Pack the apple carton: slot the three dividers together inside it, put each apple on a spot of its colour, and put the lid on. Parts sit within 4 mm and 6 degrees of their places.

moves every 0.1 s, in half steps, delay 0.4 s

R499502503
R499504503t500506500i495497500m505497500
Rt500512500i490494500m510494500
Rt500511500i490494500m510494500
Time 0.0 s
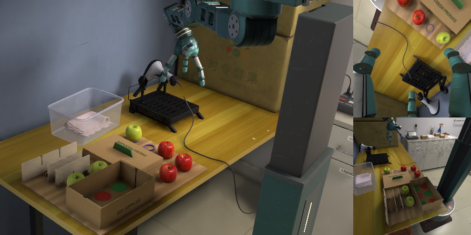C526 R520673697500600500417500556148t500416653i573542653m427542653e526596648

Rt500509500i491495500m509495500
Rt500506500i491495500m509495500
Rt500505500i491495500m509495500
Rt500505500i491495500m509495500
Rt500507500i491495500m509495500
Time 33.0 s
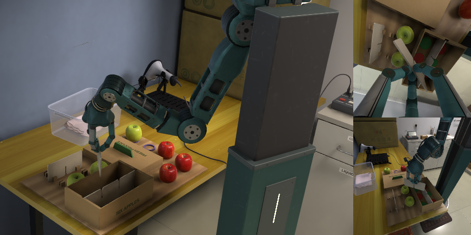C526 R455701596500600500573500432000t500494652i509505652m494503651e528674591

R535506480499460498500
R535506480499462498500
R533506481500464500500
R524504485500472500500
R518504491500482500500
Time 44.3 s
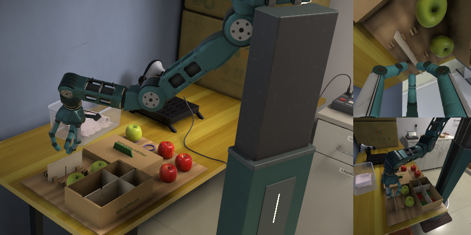C526 R422715617485597481487479403024t500480652i517510652m483510652e494654602

R500536500
R500546500
R500542500
R498528501t500502500i498499500m502499500
R498516501t500504500i496498500m504498500
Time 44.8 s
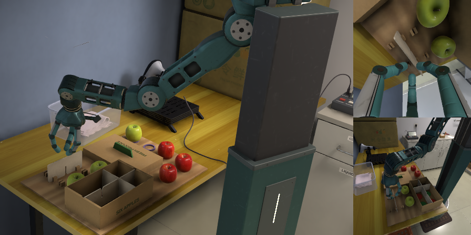C526 R422717617485597481487479403024t500480652i517510652m483510652e494654602

R498510501t500504500
Rt500504500i496497500m504498500
Rt500504500i496497500m504498500
Rt500504500i496497500m504498500
Rt500504500i495497500m504498500
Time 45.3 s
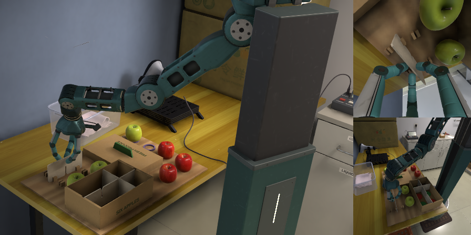C526 R422725617485597481487479403019t500482652i515509653m485509652e493653602

Rt500504500i495497500m504498500
Rt500504500i499500500m505497500
Rt500499500i500500499
Rm506497499
Rt500509495i485491492m512493492
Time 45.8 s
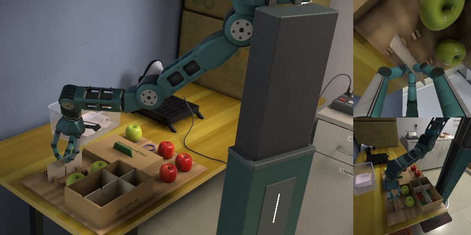C526 R422725617485597481487479403007t500488652i510506653m490506653e493652602

R500498500t500521488i472484480m524486480
R500488500t500529481i463479467m533481468
R499470498m532482469
R499448498t500524483m531482470
R503430496500496500500i465480468
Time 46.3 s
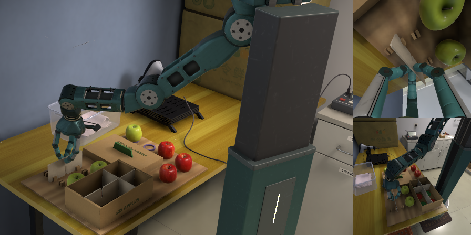C526 R422725617485597481487479403000t500492651i509505653m494503652e493653602

R510418488499488498500
R516422478499478498500
R523440470500468500500
R528464467500464500500
R529482465500462500500
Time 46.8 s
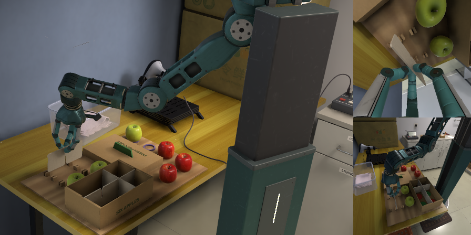C526 R423710616485597480490479403000t500494650i509505652m495503651e495655602

R529494465499462498500
R529502465500462500500
R529504465500462500500
R531506464500462500500
R529506465500462500500
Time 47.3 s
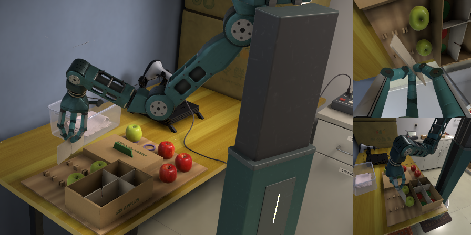C526 R430700608492597477520479404000t500494650i509505652m495503651e501660598

R528506463500462500500
R528506463499464498500
R529506465497464499500
R529506465498462501500
R529506465500462500500
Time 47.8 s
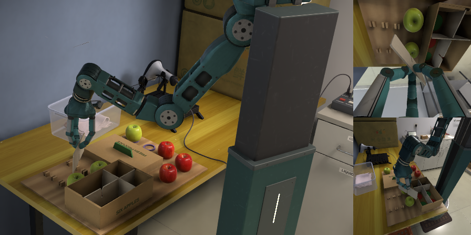C526 R438701598500597476551480416000t500494650i509505652m495503651e509666595

R529504465500462500500
R529506465499462498500
R528506463497462499500
R528506463498464501500
R529504465500464500500
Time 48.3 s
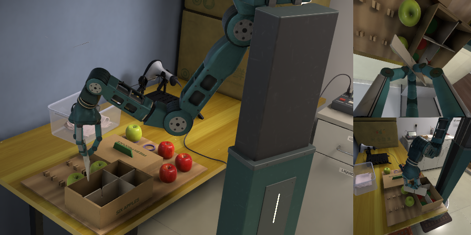C526 R446702589508597477575479438000t500494650i509505652m495503651e515669593

R529506465500464500500
R528504463500462500500
R527506466499464498500
R523504470499470498500
R517504480500480500500
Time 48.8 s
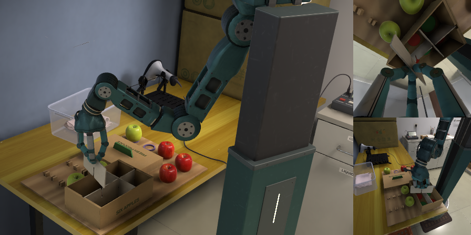C526 R453703580515597481592479466000t500494650i509505652m495503651e521671591

R511504487498488501500
hold
hold
R498502501500500500500
hold
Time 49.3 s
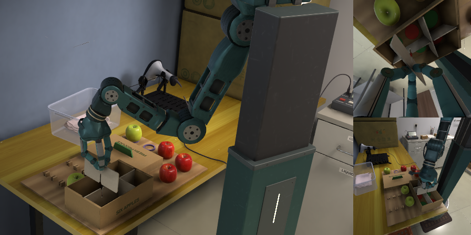C526 R459703574519597485597479488000t500494650i509505652m495503651e524673589

R498502501499500498500
R498502501498500492500
R498502501495500487500
R496504502494500485500
R496506502495500489500
R496512502
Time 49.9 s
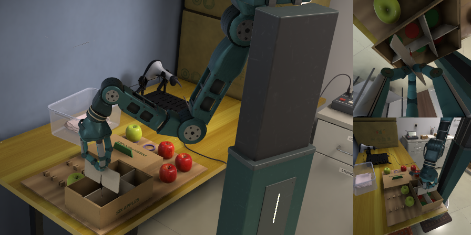C526 R459703574521596484597477489000t500494650i509505652m495503651e523672590

R497516504499500498500
R494518505
R494516505
R496514502501500502500
R502518499503500505500
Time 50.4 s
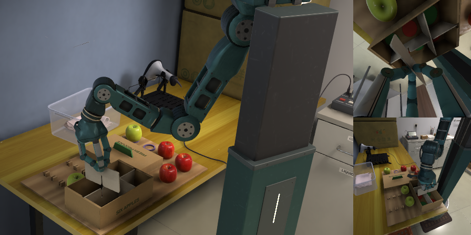C526 R458705574529594481594469490000t500494650i509505652m495503651e519671590

R506526495507500510500
R508528494508500512500
R506526495506500508500
R504528498505500504500
R502536499504500503500
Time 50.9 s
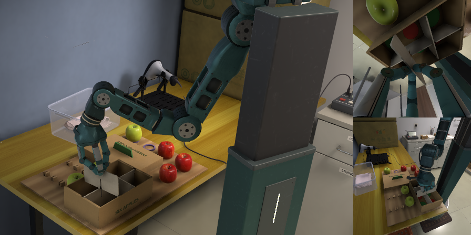C526 R458708574527595482595471489000t500494650i509505652m495503651e520671590

R502540499
R502538499
R502528499
hold
R500508500
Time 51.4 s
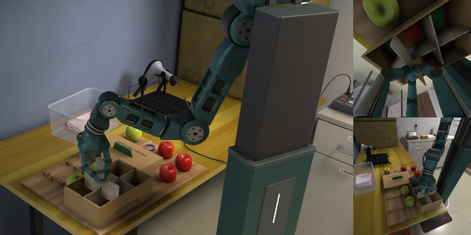C526 R459715574522597487597477488000t500494650i509505652m495503651e526673590

hold
hold
R500502500t500522485i467481471m529483473
Rt500511493i479488485m517490486
R500500500t500498500i496498497m500500498
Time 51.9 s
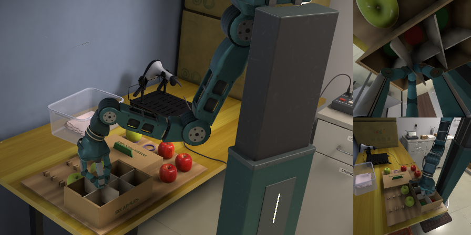C526 R459719574521597487597477488000t500494650i509505652m495503651e527674590

Rt500492502i504502500m493504501
R500498500502500504500t500491502i504502500m492505501
R500494500504500507500t500492503i503502500m492504502
R502490499507500514500t500497501m496502501
R504486498512500519500m499500500
R504484500514500522500t500501499i499500500
R503484501514500522500m501499500
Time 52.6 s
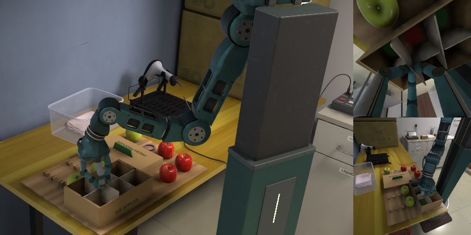C526 R459719574520597488597478488011t500486652i512507652m488507652e528674590

R503490501511500517500
R502494499507500510500t500502500i498499500m502499500
R499500498503500505500t500504500i496497500m504497500
Rt500504500
Rt500504500i495497500m505497500
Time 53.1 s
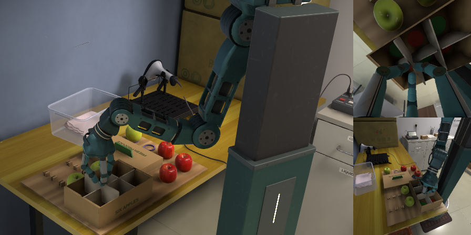C526 R459714574503600498599497486014t500485652i513507653m487508652e536676589

Rt500504500i495497500m505497500
Rt500504501i495497500m505497500
Rt500504500
Rt500501499i497498498m503498498
Rt500505497i492496496m508496496
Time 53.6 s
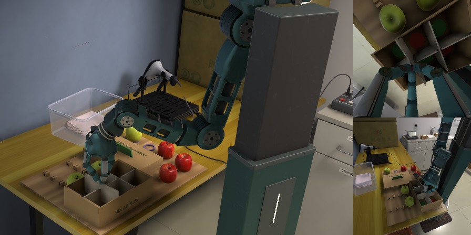C526 R459714574500600500599500486005t500489652i509505653m491505653e537676589

R500504500
R500512500t500505498
R501520502
R501528502
R500532500
R500528500
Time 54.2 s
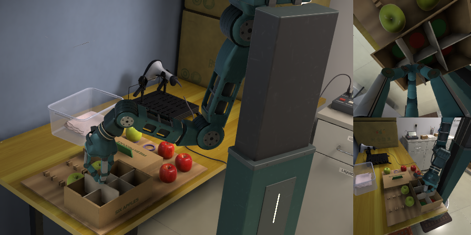C526 R459715574500600500599500486000t500492653i506504654m493504654e537676589

R500522500i494496496
Rm506496496
hold
Ri495497497
hold
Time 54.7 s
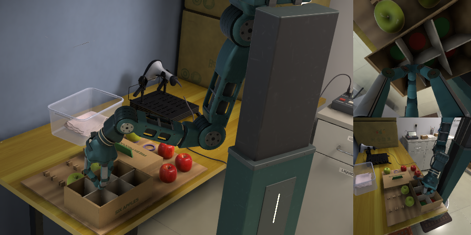C526 R459719574500600500599500486000t500492653i506503653m493504654e538676590

Rt500504498m506497497
R500504500t500500499i499499499m502499498
R500500500t500494500i506504500m495503499
R501496502t500490500i511506500m490506499
R500490504500502500500t500498500i504502500m497502500
R498480519500508500500t500496500i506503500m495503500
R494474537500514500500t500493500i507504500m493504500
R488480560500522500500t500486500i512507500m488507500
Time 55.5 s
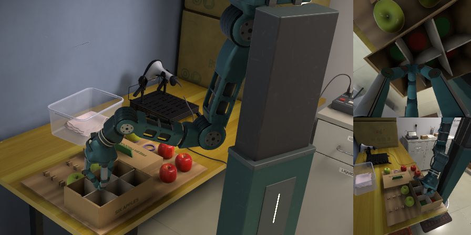C526 R459719574500600500599500486004t500489652i508505652m491505652e538676590

R485490580500530500500t500483500i515509500m485509500
R482500592500534500500t500483500i516509500m484509500
R483506599500536500500t500484500i515509500m485509500
R485508598502536499500i510506500m490506500
R485508593502536499500
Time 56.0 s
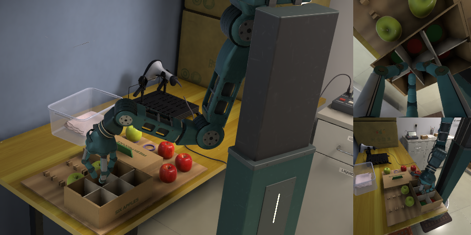C526 R457714583500600500597500475031t500476653i521512652m479512652e536676591

R486508582502530499500
R487508567501524502500
R492506545501516502500
R496504527503510501500
R497502513502506499500
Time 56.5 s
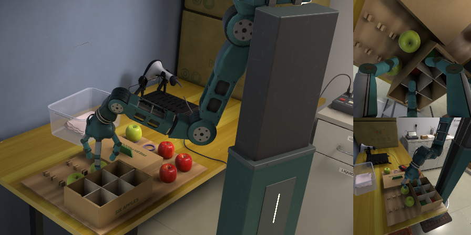C526 R454715605500600499586499448069t500457653i537521652m463521652e532675595

hold
R500502500500500500500
hold
R502504499
R502510499
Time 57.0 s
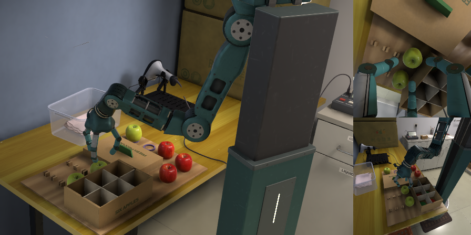C526 R452716616500600500577500436070t500457653i538522652m463522652e529674597

R500520500
R500534500
R500548500
R502554499
R500552500
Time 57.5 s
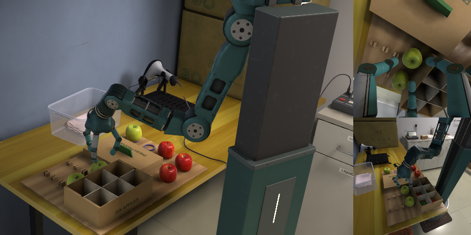C526 R452717616500600500577500437070t500457653i538522652m462522652e530674597

R499540498
R500528500t500503500i498499500m502499500
R500514500t500505500i496498500m504498500
R500508500t500505500
Rt500505500i496498500m504498500
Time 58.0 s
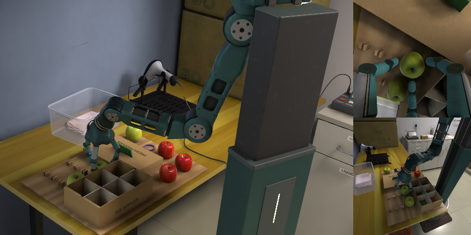C526 R452728616500600500577500437070t500457653i538522652m462522652e531675597

Rt500505500i496497500m504498500
Rt500501500i499499500m504498500
Rm504498500
Rt500505499i495497499m504498499
Rt500510497i490494497m508495497
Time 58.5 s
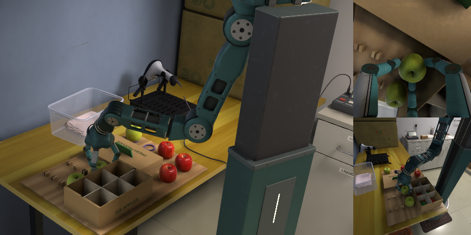C526 R452731616500600500577500437061t500462653i534520653m466519652e531675597

Rt500514496i485491495m513492495
Ri485491495
R500500500
R500492500
R500478500
R500452500
R500430500
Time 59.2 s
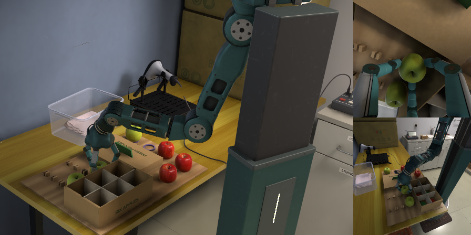C526 R452731616500600500577500437056t500464652i533519652m469518652e531675597

R503420496500502500500
R510422493500506500500
R523438484500518500500
R537458472500528500500
R549480464499534498500
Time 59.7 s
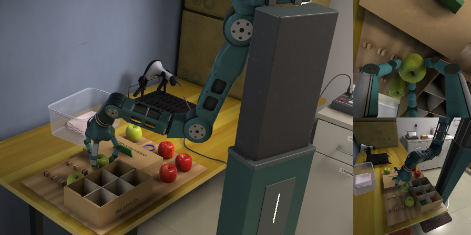C526 R452720616500600500577500437056t500464652i532519652m469518652e530675597

R552494462499536498500
R551506463499536498500
R546510467500534500500
R532510475500524500500
R521508485501516497500i486491496
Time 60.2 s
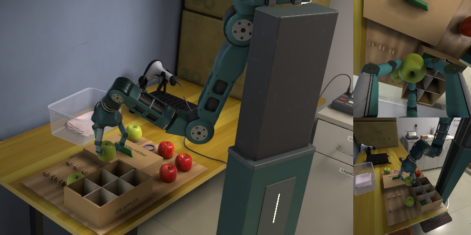C526 R459707610499600500565500424056t500464652i532519652m469518652e532675595

Ri486491496
R502502499i486491495
R500502500i487490495
Ri487490495
Ri487490496
